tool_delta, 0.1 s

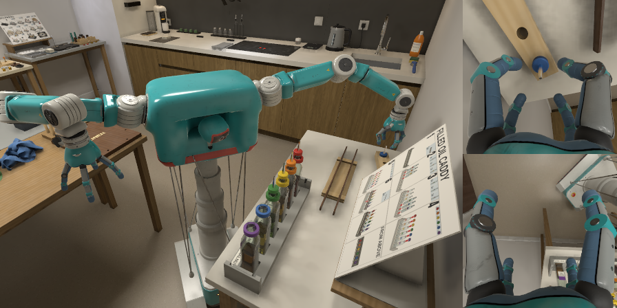R -393 487 585, 0 100 0, 95 0 32, 126, tips 0 -73 123, 72 0 123, 0 72 123, -72 0 123. L 709 676 1064, -1 100 -1, -100 -1 1, 65, tips 0 39 123, 39 0 123, 0 -39 123, -39 0 123. Base. Camera 1627, -1 57 82, 100 2 0

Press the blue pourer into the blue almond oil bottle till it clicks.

R500500500t500500500i500500500m500500500r500500500 L498499501500500500500t500500500i501500500m500500500r501500500 B500500500
